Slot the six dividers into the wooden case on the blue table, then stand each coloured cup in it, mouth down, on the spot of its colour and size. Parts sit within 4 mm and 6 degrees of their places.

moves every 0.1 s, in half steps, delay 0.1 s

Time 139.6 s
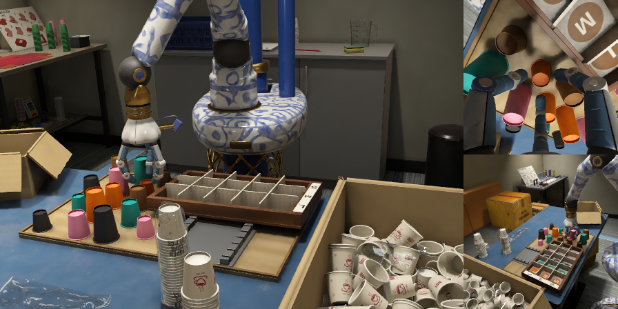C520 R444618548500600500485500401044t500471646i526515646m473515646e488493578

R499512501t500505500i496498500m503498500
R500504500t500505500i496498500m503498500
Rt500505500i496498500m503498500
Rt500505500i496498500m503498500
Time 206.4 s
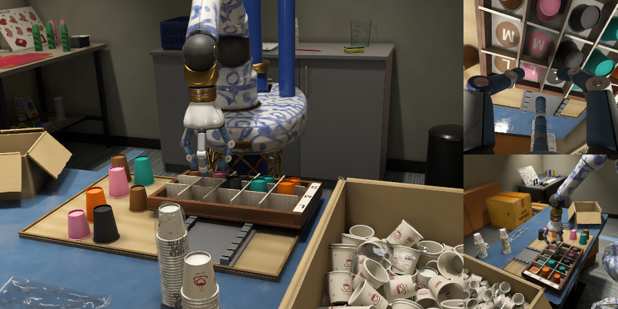C520 R477604525500600494582496442054t500465646i530518646m470517646e492486586

R392502461503500500500
R391504460503500500500
R391504460503500500500
R394504460
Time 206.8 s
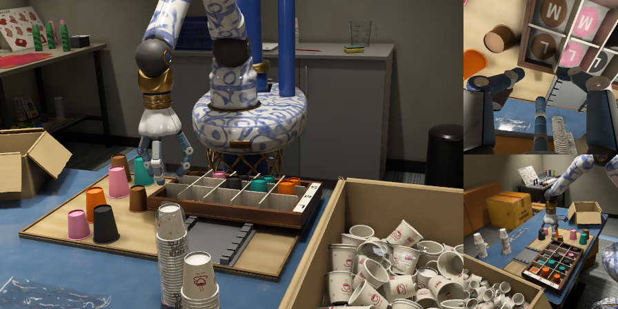C520 R457605518501600496582497443054t500465646i530518646m470517646e484492580

R395502461501500501500
R392504461503500503500
R394506460504500502500
R395510461
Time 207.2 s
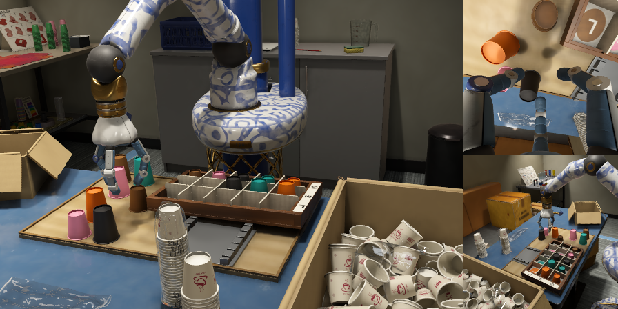C520 R435605509500600499582499443054t500465646i530518646m470517646e472503573

R405518466
R420526471
R451528480
R476524489
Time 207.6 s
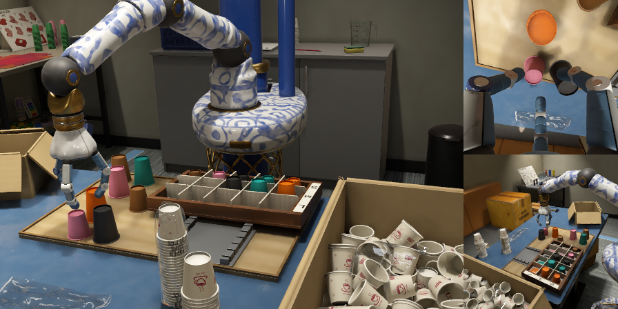C520 R416609503501600500582499443054t500465646i530518646m470517646e460520567

R492514497
hold
R500500500500500500500
hold
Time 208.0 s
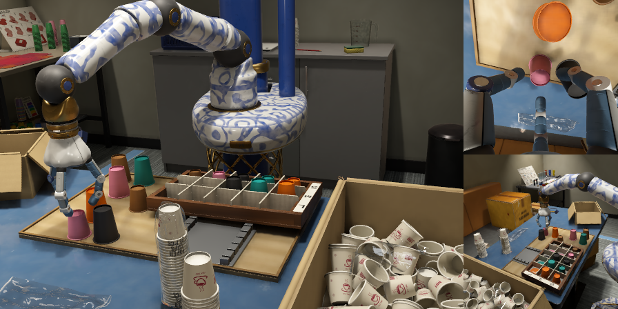C520 R414612502501600500582499443054t500465646i530518646m470517646e458525566

hold
R500504500t500502500i498499500m501499500
R500510500t500505500i496498500m503498500
R499520499501502501500
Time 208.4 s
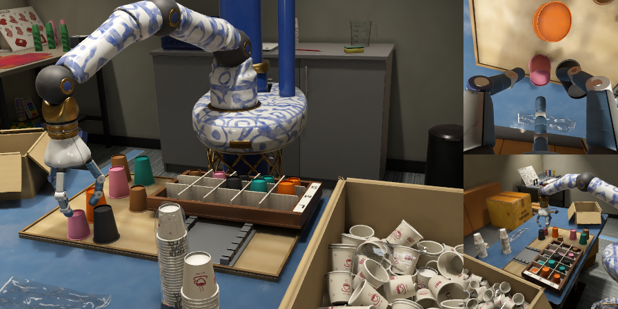C520 R415613502501600500582499443053t500466646i529517646m470517646e458525566

R499524499t500504500i496498500m503498500
R500522500500500500500t500504500i496497500m503498500
R501516501t500504500m503499500
R500508500t500504500i496497500m503499500
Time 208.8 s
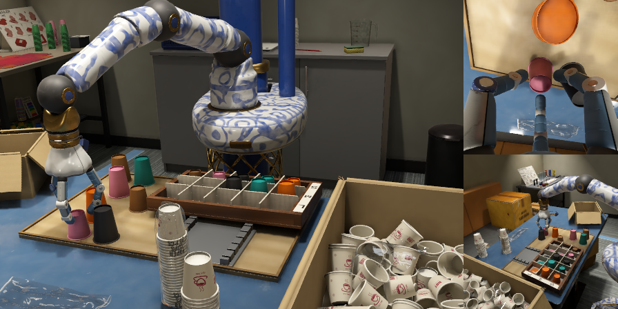C520 R414617502500600500582500442043t500471646i525515646m474515646e458528565

Rt500504500i496498500m503499500
R500500500t500504500i496498500m503498500
Rt500504500i496498500m503498501
Rt500504500i496498500m503498501
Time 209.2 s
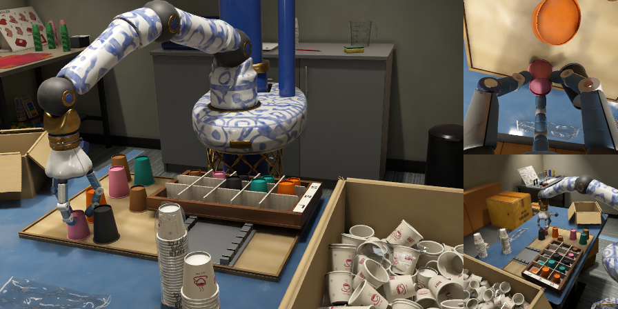C520 R414618502500600500582500442034t500476646i521512646m477514646e458528564

Rt500501500i499499500m501500500
R500498500t500503499i496498498m503498498
R500488500
R500474500t500504498i495497498m505497498
R504448502
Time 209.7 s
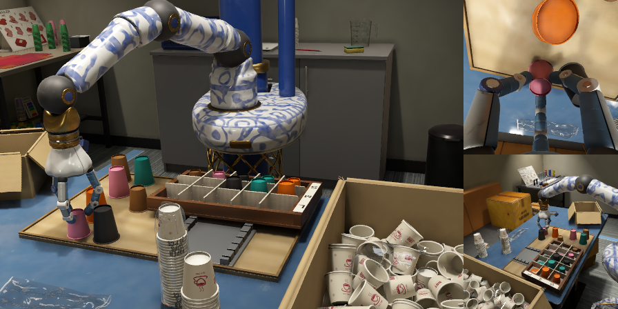C520 R414615502500600500582500442031t500477647i519511646m478513646e458527565

R511428506t500504499
R529414516499500501500
R550414527
R572436539497500500500
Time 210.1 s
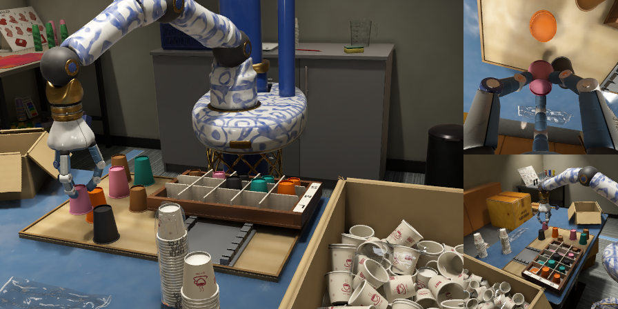C520 R419601504500600499582500442031t500478647i519511646m478513646e461518568

R588464547497500500500e562408543
R596488550497500500500e565422543
R600500551
R597508554500500500500
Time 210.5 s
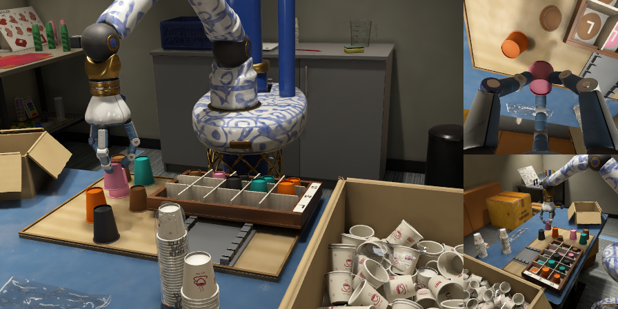C520 R437595513499600496582499442030t500478647i519511646m478513646e473498577

R600510554497500500500
R599510553
R599510553499500499500
R599512553499500499500
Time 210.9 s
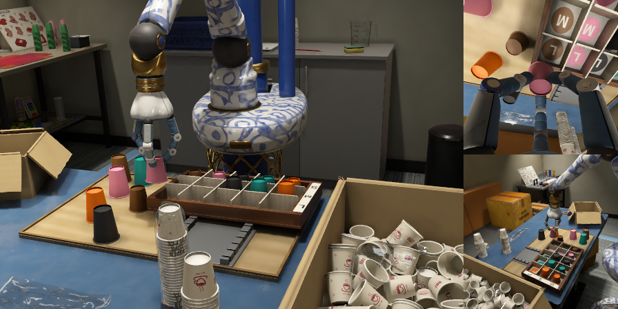C520 R458597525498600494582498442030t500478647i519511646m479513646e484487587

R597512551
R588514547500500500500
R577518541500500500500
R553518527
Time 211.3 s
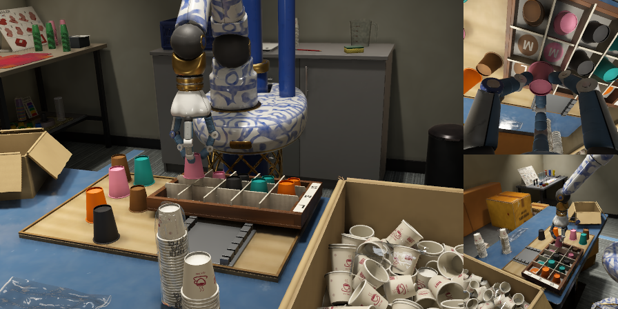C520 R478601536498600493582497442029t500478647i519511646m479513646e493480596

R531516515
R511510506
hold
hold
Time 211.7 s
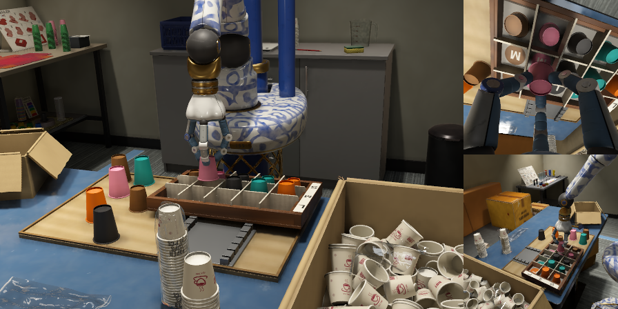C520 R483603538498600493582497442029t500478647i518511646m479512646e495480596

hold
R500506500
R501516501
R500526500501500501500
R499532499
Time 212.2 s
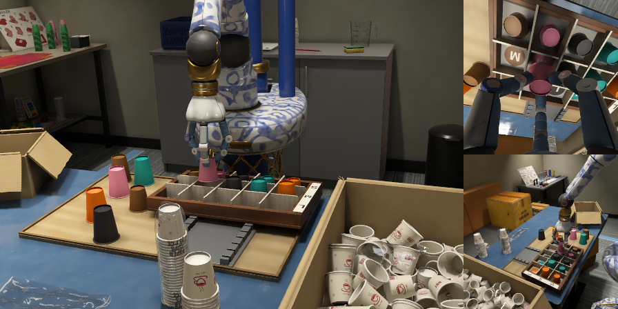C520 R483604538498600493582497442029t500478647i518511646m479512646e495481595

R500534497
R500534497i497498499m502497499
R499528499
R499522499
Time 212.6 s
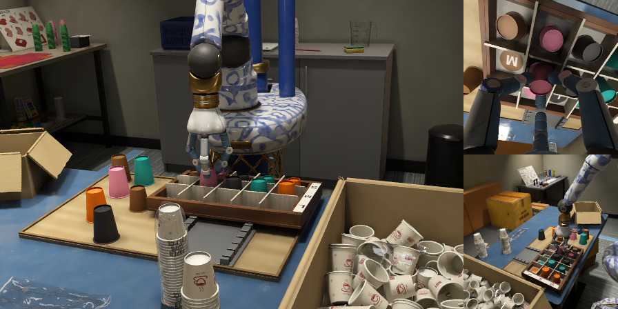C520 R482611538498600494582498442029t500479647i518511646m479512646e494484589

R500512500
hold
hold
Ri498499499m502499499
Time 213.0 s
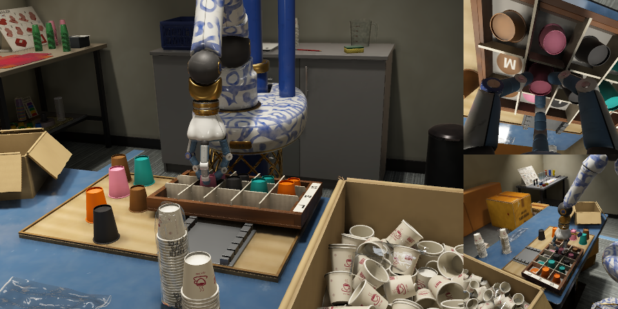C520 R482614538498600494582498442028t500479646i518510646m479511646e494485587

Rt500501500i499500500m501500500
Rt500499500i501500500m499500500
Rt500498500i501501500m499501500
Rt500497500i502501500m498501500
Rt500497500i503502500m498501500
Rt500497500m497501500
Rt500497500i503502500m498501500
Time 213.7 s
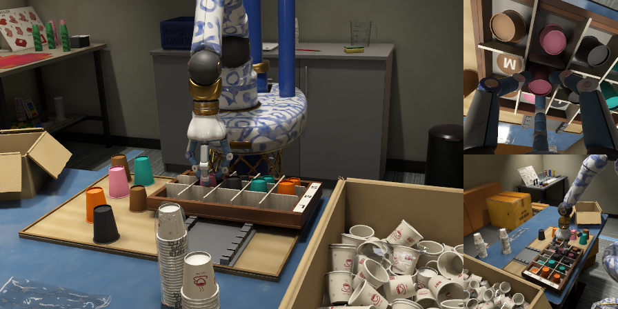C520 R482614538498600494582498442033t500476647i520512646m476513646e494485587

Rm500501500
Ri502501500m501500500
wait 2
R501488501t500494500i506503501m496503501
R496474501t500492500i507504501m494504501
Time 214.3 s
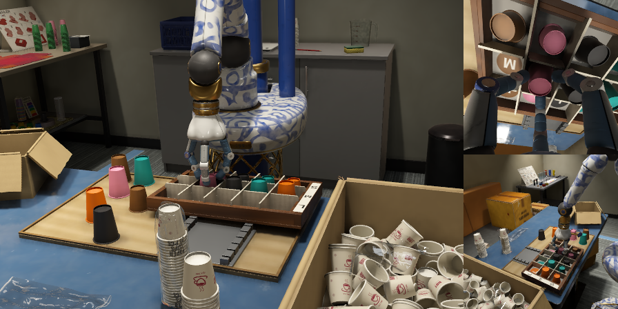C520 R482614538498600494582498442038t500473647i523514646m476513646e494485587

R472464499501500499500i506504500
R442464494
R413474489504500499500
R394486487504500499500i501500500
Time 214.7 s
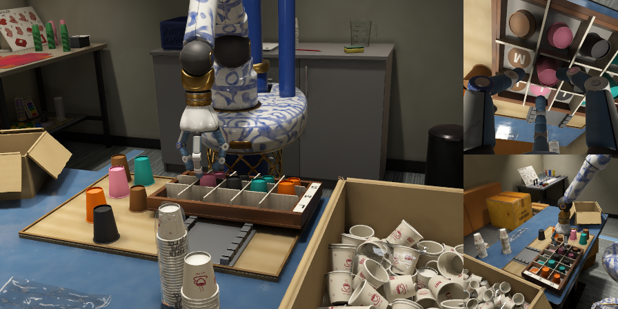C520 R477608537498600494582498442053t500465647i529517647m471517647e491483591

R387498485506500497500e454522475
R387502485504500499500e453528470
R399512485506500500500
R414522487
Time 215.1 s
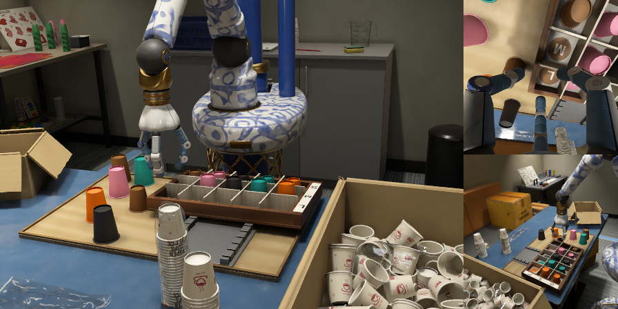C520 R454607534500600498582499442054t500465647i530517647m470517647e481487587

R445528491
R475524496500500500500
R492514500
hold
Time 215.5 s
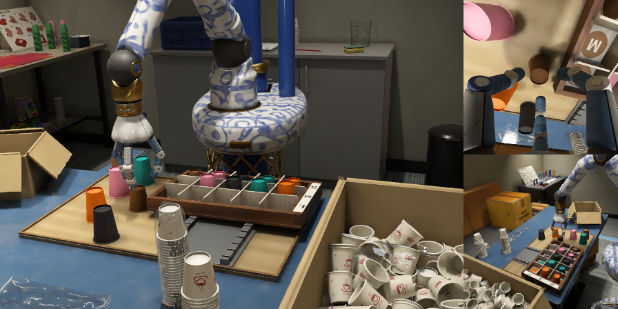C520 R442611533501600500582499442054t500465647i530517647m470517647e474493582

hold
hold
R500506500t500503500i498499500m503498500
R500512500t500505500i496498500m505497500
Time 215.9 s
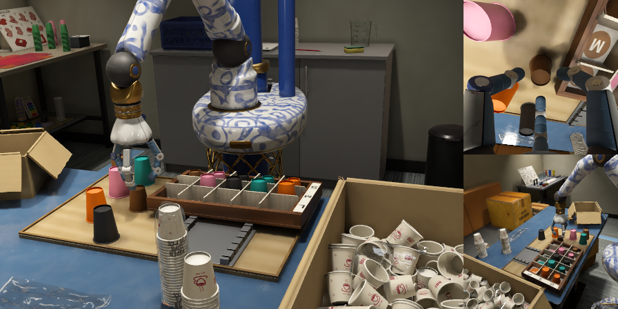C520 R441612532501600500582499442054t500465647i530517647m470517647e474494582

R500520500t500505500
R500524500t500505500i496498500m505497500
R500522500t500505500i496498500m505497500
R500516500t500505500i496498500m505497500
